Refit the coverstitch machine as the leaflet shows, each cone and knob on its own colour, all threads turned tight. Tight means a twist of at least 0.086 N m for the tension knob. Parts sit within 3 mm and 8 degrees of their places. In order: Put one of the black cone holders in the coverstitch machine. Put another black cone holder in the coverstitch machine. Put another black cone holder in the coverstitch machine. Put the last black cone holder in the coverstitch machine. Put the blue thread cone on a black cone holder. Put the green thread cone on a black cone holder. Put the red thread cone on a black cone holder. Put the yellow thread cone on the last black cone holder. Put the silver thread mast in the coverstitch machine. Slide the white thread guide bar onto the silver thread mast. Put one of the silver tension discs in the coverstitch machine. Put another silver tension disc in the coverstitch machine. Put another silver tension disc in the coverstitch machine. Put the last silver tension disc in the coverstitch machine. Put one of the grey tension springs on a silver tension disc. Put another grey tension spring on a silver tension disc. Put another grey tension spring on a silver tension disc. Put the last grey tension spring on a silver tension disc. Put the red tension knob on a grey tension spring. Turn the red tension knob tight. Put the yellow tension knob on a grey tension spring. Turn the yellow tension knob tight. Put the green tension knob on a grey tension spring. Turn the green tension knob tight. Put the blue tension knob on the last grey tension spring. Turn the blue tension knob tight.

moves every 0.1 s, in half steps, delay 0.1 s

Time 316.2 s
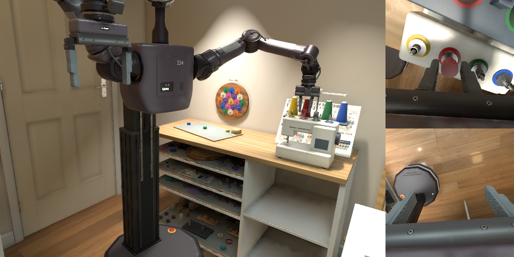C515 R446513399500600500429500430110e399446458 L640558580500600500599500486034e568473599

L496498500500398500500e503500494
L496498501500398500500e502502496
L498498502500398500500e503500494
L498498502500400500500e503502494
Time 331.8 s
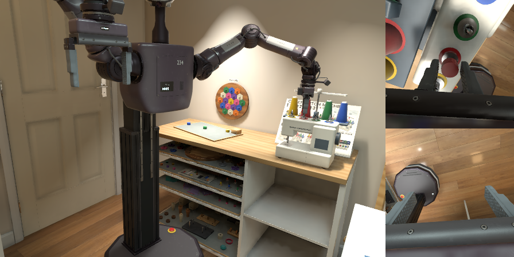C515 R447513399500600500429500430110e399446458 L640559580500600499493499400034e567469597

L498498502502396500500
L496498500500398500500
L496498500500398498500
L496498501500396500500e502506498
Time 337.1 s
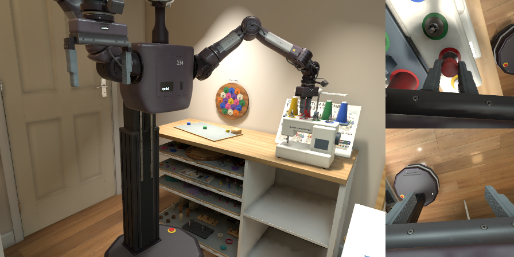C515 R446513399500600500429500429110e399446458 L640559580500600500401500486025e563460586

L498498500500604500500e503502494
L498498500500604500500e503502494
L498498502500604498508
L498498500500598500500
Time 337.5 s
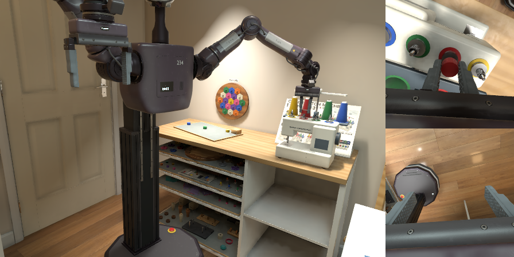C515 R446513399500600500429500430110e399446458 L640559580500600500420500560026e562459585

L496498500500560500500
L496498500500520500500
L498498502500504500508
hold
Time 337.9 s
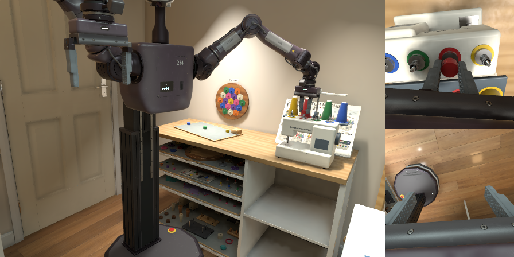C515 R446513399500600500429500430110e399446458 L640559580500600500432500573025e562458583

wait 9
L498498502500500500512
hold
hold
hold
hold
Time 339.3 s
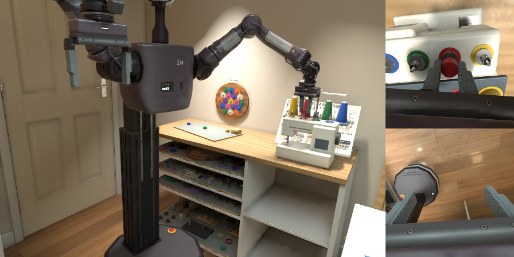C515 R446513399500600500429500430110e399446458 L640559580500600500432500573035e562458583

hold
L498488502
L498470502
L493454505500496500500
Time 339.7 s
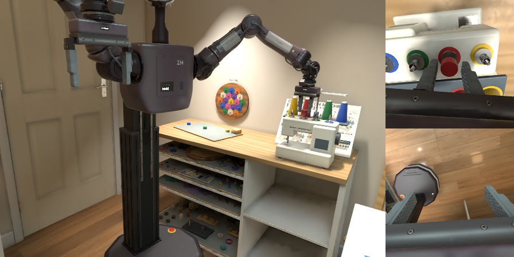C515 R447513399500600500429500429110e399446458 L640557580500600500432500573037e561457582

L484450516500490500500
L474464533500482500500
L464488550500472500500
L456506559500466500500
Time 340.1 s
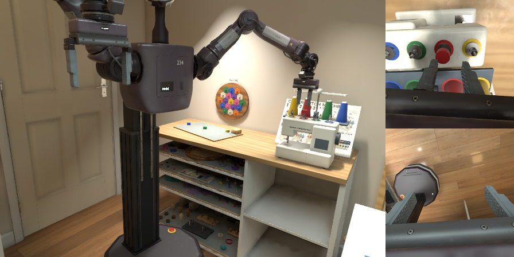C515 R446513399500600500429500430110e399446458 L636549585500600500425500566037e556452586

L456514563500466500500
L456516563500466500500e478496546
L454516563500464500500e478500548
L454516563500464500500e478502548
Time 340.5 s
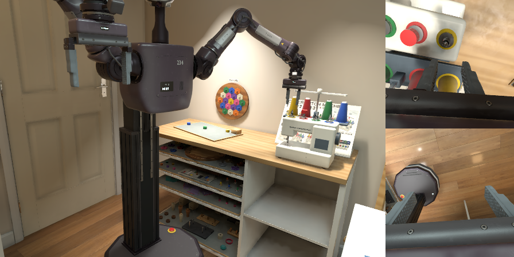C515 R447513399500600500429500429110e399446458 L625553601500600500408500540037e550450597

L456516563500466500500e477508552
L456518563502466500500e478510550
L454520563502466500500
L454522561500466500500
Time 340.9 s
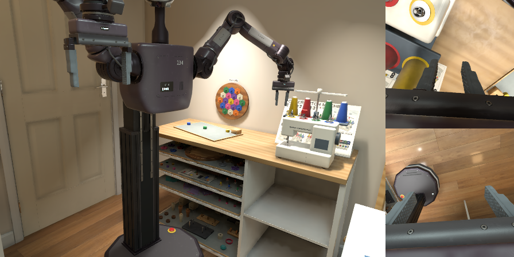C515 R446513399500600500429500430110e399446458 L616557615500600500401500514037e544452608

L456522561500464500500
L456524563500464500500
L454526563500466500500
L456528561500466500500
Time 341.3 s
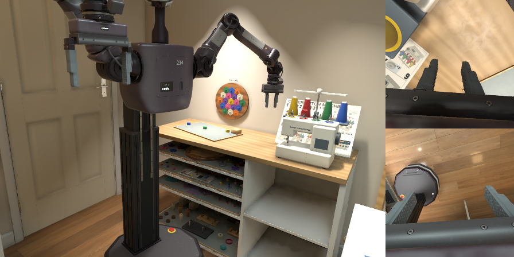C515 R446513399500600500429500430110e399446458 L606563629500600500401500486037e538454616

L456530561500466500500
L456530563500466500500
L454532563500466500500
L454534563502464500500
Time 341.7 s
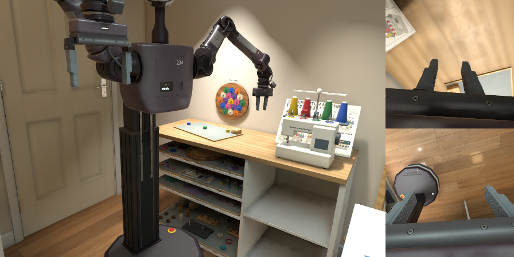C515 R447513399500600500429500430110e399446458 L598569641500600499407500464037e534457622

L456536561500464500500
L456538561500466500500
L454540563500466500500
L456542561500466500500
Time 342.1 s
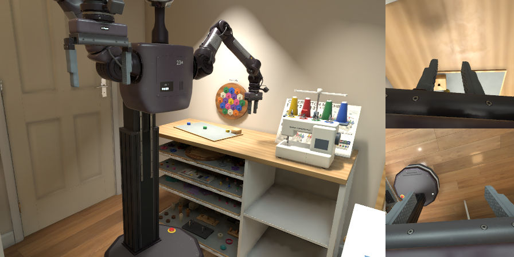C515 R447513399500600500429500430110e399446458 L587580656500600499422500437037e531462628

L456542563502466500500
L456544561502466500500e488534529
L454544561500464500500
L454546563500464500500
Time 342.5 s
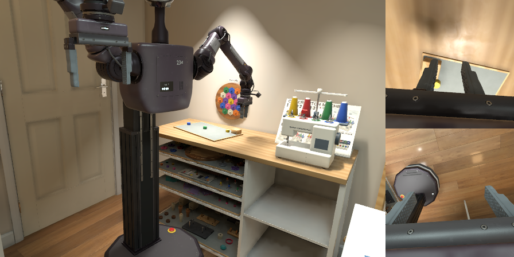C515 R447513399500600500429500430110e399446457 L579588668500600500439500421037e529470635

L456548563500466500500
L456548561500466498500
L456548561502466498500
L459546557502468500500
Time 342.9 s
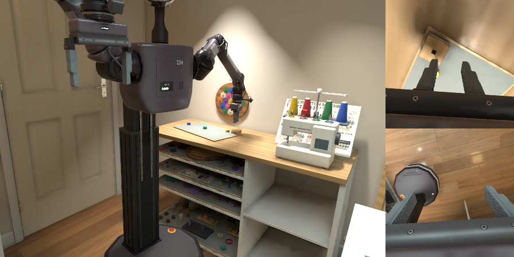C515 R447513399500600500429500429110e399446457 L568601684500600500466500406037e528480640

L464540550500472500500
L469530540500478500500
L478520528502484500500
L488510515502490500500
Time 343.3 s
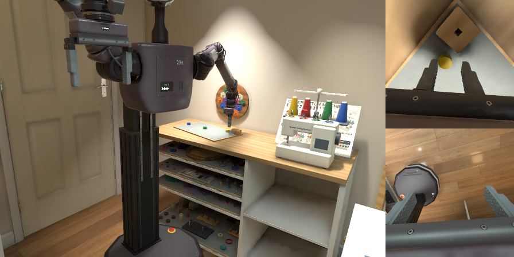C515 R447513399500600500429500430110e399446457 L562608692500600499482499402037e527488643

L493502505
hold
hold
hold
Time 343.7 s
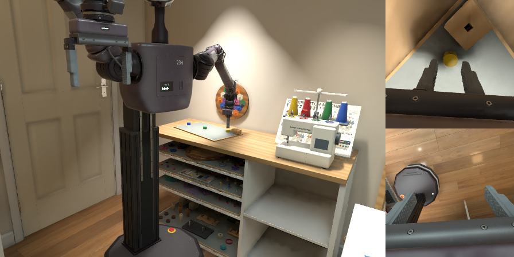C515 R447513399500600500429500429110e399446457 L561609694500600500485500401037e527489643

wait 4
L496514498
L496528498
L498530498
L500526500
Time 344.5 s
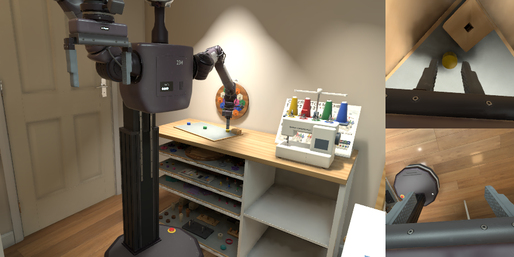C515 R447513399500600500429500430110e399446457 L561613693500600500485500401037e528492644

L498520500e495522505
L498512500e496514503
L496504500
hold
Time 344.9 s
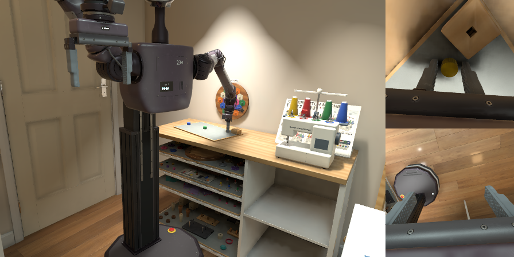C515 R447513399500600500429500430110e399446457 L561617693500600500485500401037e528496644

hold
hold
L498498500500500498497
hold
hold
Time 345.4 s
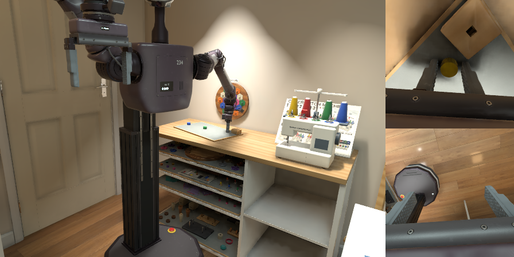C515 R447513399500600500429500429110e399446457 L561617693500600500485500401037e527495644

hold
hold
L498500500500500500497
hold
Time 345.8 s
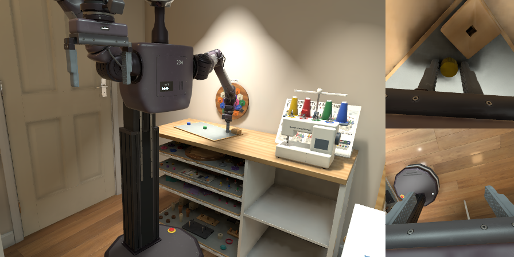C515 R447513399500600500429500430110e399446457 L561617693500600500485500401031e527495644

L498498500500500500497
hold
L498498500500500500497
hold
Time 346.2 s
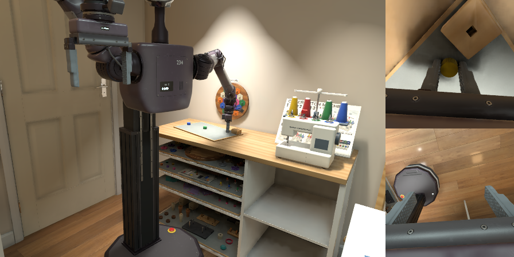C515 R447513399500600500429500430110e399446457 L561618693500600500485500401025e528495644

L498498502500500500497
hold
hold
L498488498
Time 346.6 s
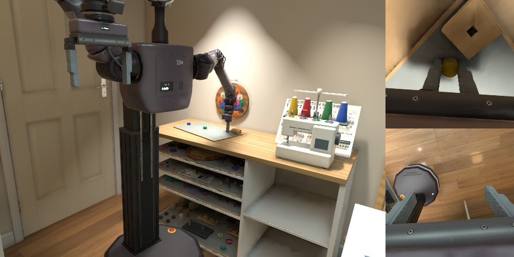C515 R447513399500600500429500430110e399446457 L561618693500600500485500401025e528496644

L498470498
L501446494500496500500
L506420485500490500500
L516412470500482500500
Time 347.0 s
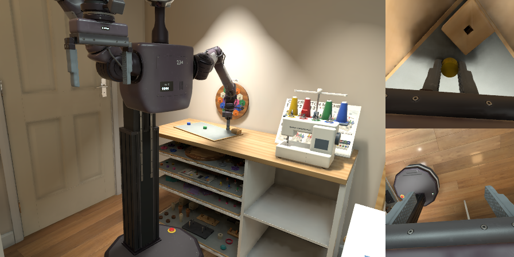C515 R447513399500600500429500430110e399446457 L562609692500600500487500401025e525486643

L526420455500474500500
L533436446498468500500
L535454442498466500500e483474494
L535466442500464500500
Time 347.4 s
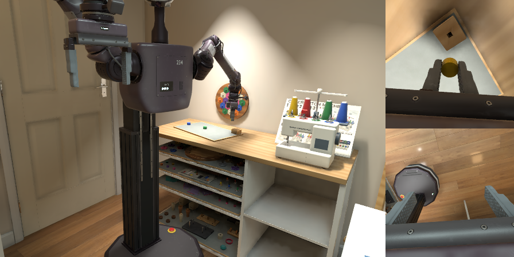C515 R447513399500600500429500430110e399446457 L569592680500600500511500401025e521475640

L535470442500464500500
L535472442498466500500
L535472442498466500500
L533472444500464500500
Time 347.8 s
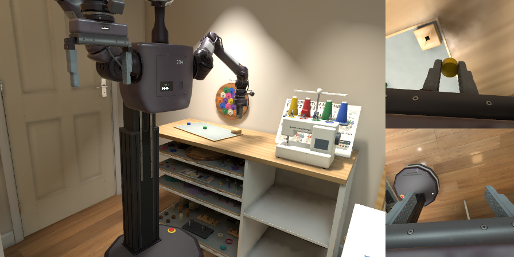C515 R447513399500600500429500430110e399446457 L578585667500600500538500407025e520473639

L534472442500464500500
L535472442500466498500
L535472442500466500500e506508503
L534470442498466500500
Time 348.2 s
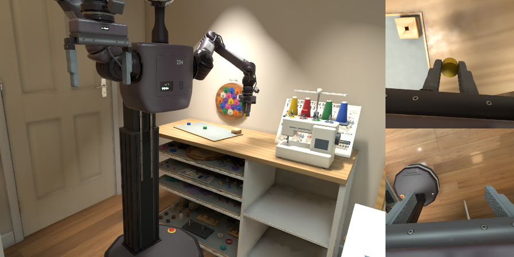C515 R447513399500600500429500429110e399446457 L585580656500600501559500419025e521474639

L536472440498466500500
L535472442500464500500
L534472442500464500500
L534472442500466500500
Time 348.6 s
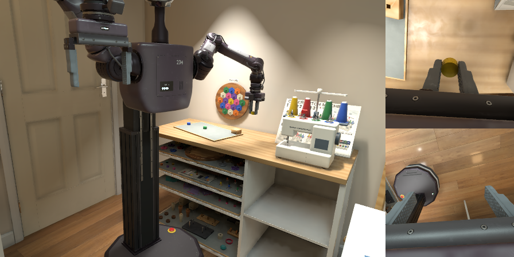C515 R447513399500600500429500430110e399446457 L593574643500600500579500438025e525475639

L535470442500466500500
L535470442498466500500e534498486
L534472442498464500500e537484476
L534472442500464500500e538480472
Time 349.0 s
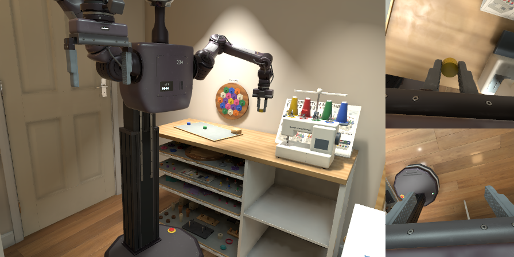C515 R447513399500600500429500429110e399446457 L603567628500600500594500465025e532475636

L535470442500466500500e538480470
L535470442500466500500e538480469
L534472442500464498500e536480466
L534472442498464498500e537480464
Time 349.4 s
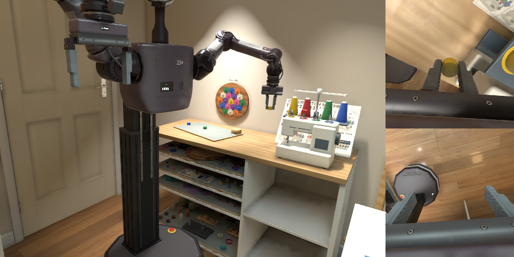C515 R447513399500600500429500430110e399446458 L610561616500600500599500487025e540470629

L534470442498466500500e537484462
L534470442500466500500e539488461
L535472442500464500500e537488458
L535470444498464500500e536484454
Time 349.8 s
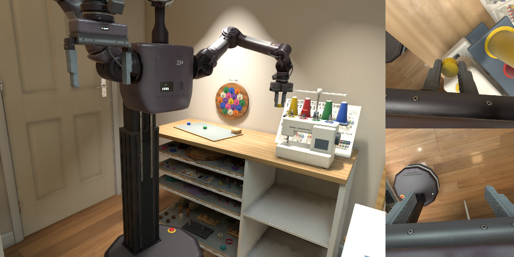C515 R447513399500600500429500430110e399446458 L619555601500600500598500518025e549467620

L533470444500466500500e533482450
L531480449500470498500e530492455
L523496459500476498500
L516508472498482500500
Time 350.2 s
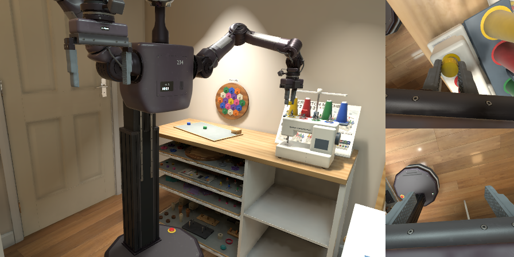C515 R446513399500600500429500429110e399446458 L627551590500600500591500540025e555465611

L508518487
L500516498500498498500
L496508501
hold
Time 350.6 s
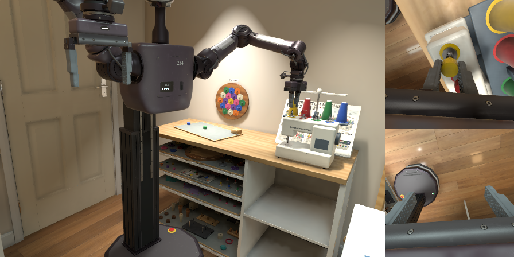C515 R447513399500600500429500430110e399446458 L628554588500600500590500544025e557467611

hold
hold
hold
L498500502
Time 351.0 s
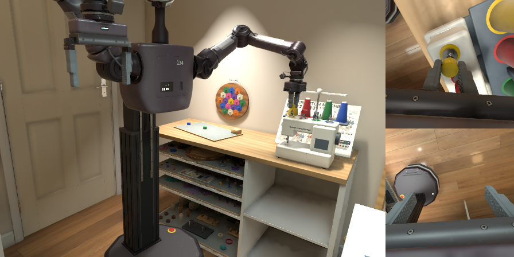C515 R447513399500600500429500430110e399446458 L628554588500600500590500544025e557467611

L498504502
L498508502
L498508502
L496508500
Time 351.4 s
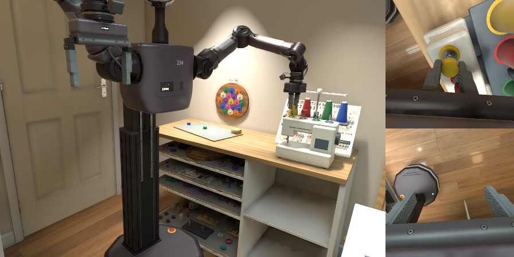C515 R447513399500600500429500430110e399446458 L628556588500600500590500544025e557468611

L496510500
L498510502500500500500
L498506502
hold
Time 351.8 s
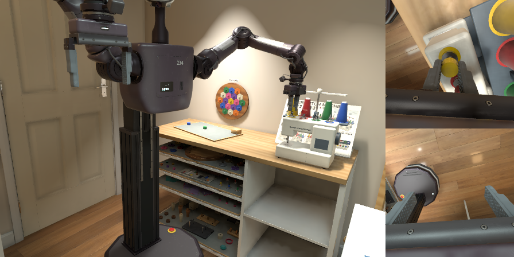C515 R446513399500600500429500430110e399446458 L628558588500600500590500544025e558469611

hold
L498498500500542500500
L496498500500586500500
L496498500500602500500
L496498501500602500500
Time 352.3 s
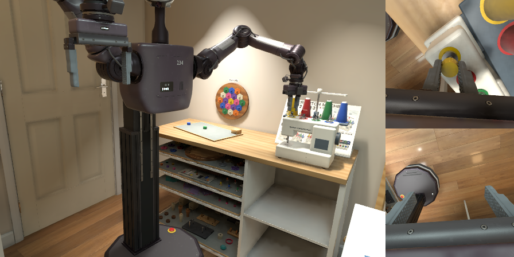C515 R446513399500600500429500429110e399446458 L628558588500600500600500504025e557465609

L496498501500602500500e496470471
L496498501500602500500
L498498502500600500500
L498498502502600500500
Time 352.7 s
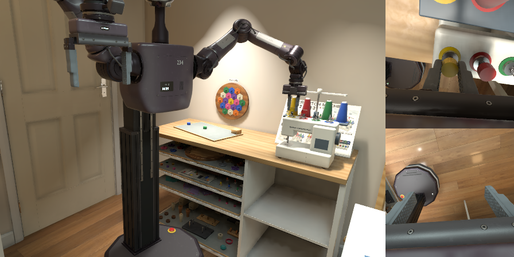C515 R446513399500600500429500429110e399446458 L628558588500600500566500425025e556459603

L498498502502602498500
L498498502500602500500e498488482
L498498502500602500500e501498492
L498498502500600500500e502500496
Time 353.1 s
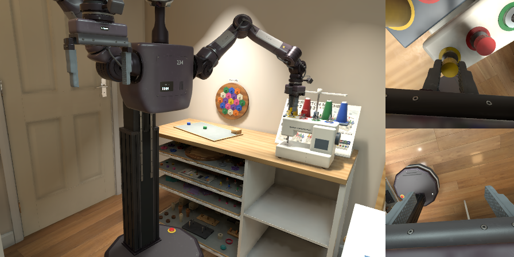C515 R446513399500600500429500429110e399446458 L628558588500600500503500400025e555456599

L498498502500600500500e504502499
L498498502500602500500e502502496
L498498502500602500500e503500494
L498498502500602500500e503500494
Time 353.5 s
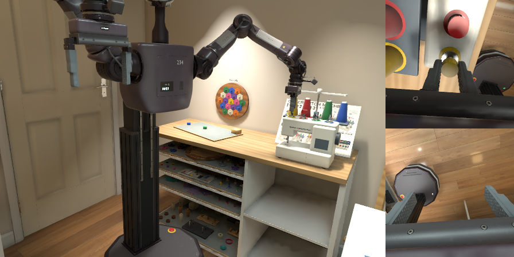C515 R446513399500600500429500430110e399446458 L628558589500600500425500434025e555456599

L498500502500600500500e502502498
L498500502500600500500e504504499
L498500502500602500500e503500494
L498500502500602500500e503498490
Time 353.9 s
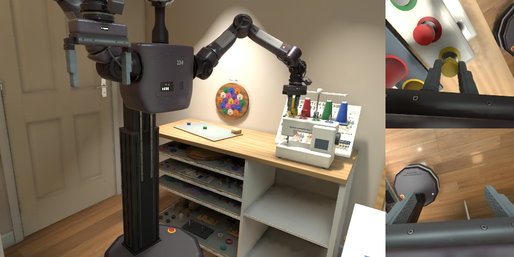C515 R446513399500600500429500430110e399446458 L628558589500600500400500495025e555456599

L498500500500602500500
L498500500500594500500
L498500500500558500500
L498498502500520500500
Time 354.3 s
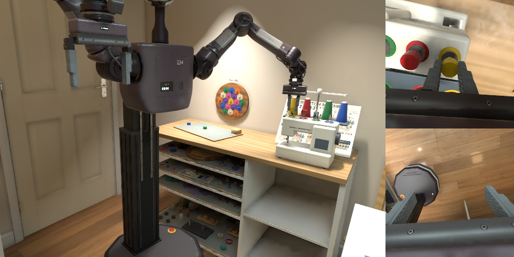C515 R446513399500600500429500429110e399446458 L628559589500600500421500562025e555454594

hold
hold
L498500502500500500509
hold
hold
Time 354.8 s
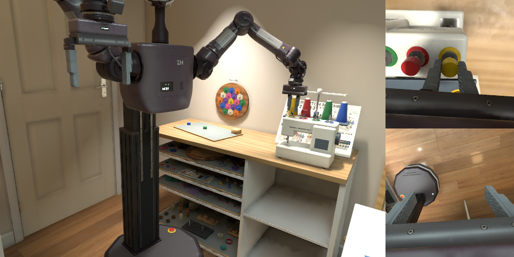C515 R446513399500600500429500430110e399446458 L628559589500600500424500565025e555453594

hold
L498498500500492500500
L498496500500456500500
L498496500500416498500
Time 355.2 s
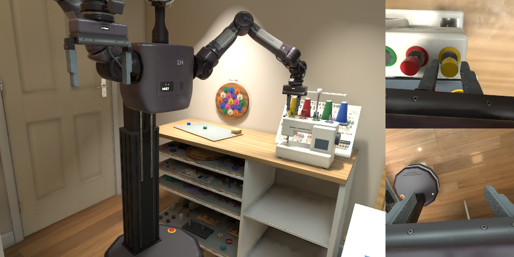C515 R447513399500600500429500429110e399446458 L628559589499600500415500553034e555454595

L498498500500398498500
L496498501500396500500e508526533
L498498502500396500500
L498498502500396500500
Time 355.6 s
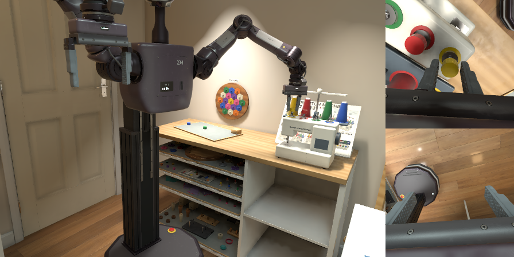C515 R446513399500600500429500429110e399446458 L628558589500600500403500477034e556459603

L496498500500396500500
L496496500500396500500
L498496500500398500500
L498498500500396500500
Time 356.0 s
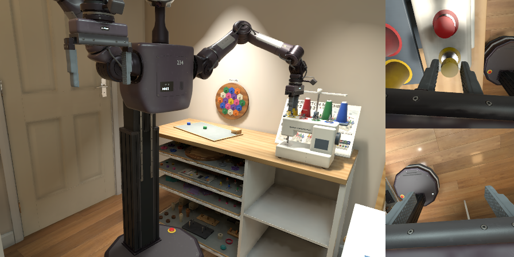C515 R446513399500600500429500430110e399446458 L628558589500600500449500414034e557465608

L498498502500396500500
L496498501500396500500
L496498500500396500500e505514507
L498498500500396500500e504506500
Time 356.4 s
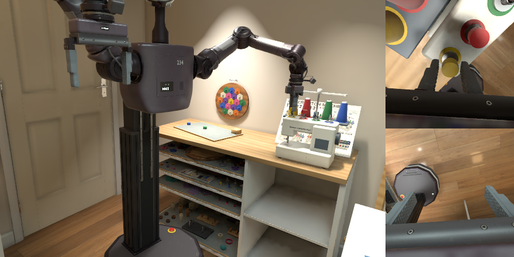C515 R447513399500600500429500430110e399446458 L628558589500600500527500404034e558470612

L498498500500396500500e502502498
L496498500500396500500e500498496
L496498501500396500500e502500496
L498498502500396500500e502500496
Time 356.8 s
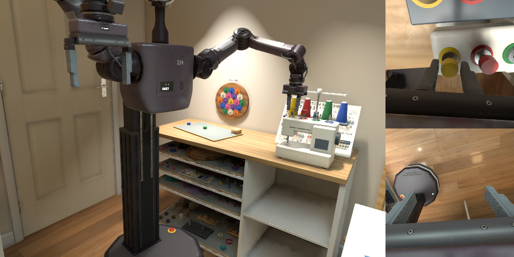C515 R447513399500600500429500429110e399446458 L628558589500600500588500452034e558470612

L498498500500396500500e503496492
L496498500500396500500e502500496
L496498501500396500500e502502498
L498498502500396500500e503498494
